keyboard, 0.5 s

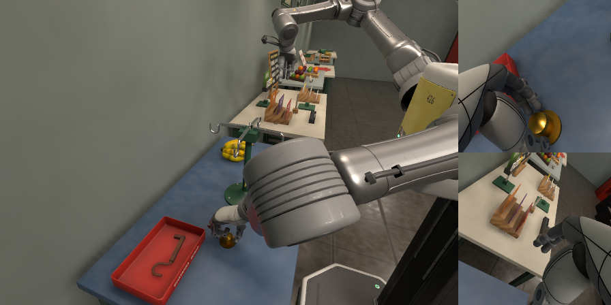R 253 202 1100, 0 100 0, 45 0 89, 104, tips 9 -10 133, 26 113 134, 7 112 136, -11 44 71. L 12 587 516, 0 100 0, 93 0 -37, 40, tips 14 -22 134, 25 -79 136, 7 -79 135, -11 -43 71. Base. Camera 616, 1 48 88, 100 -3 0

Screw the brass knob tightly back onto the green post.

R> d1 r1 w3 x1 L> f3 s1
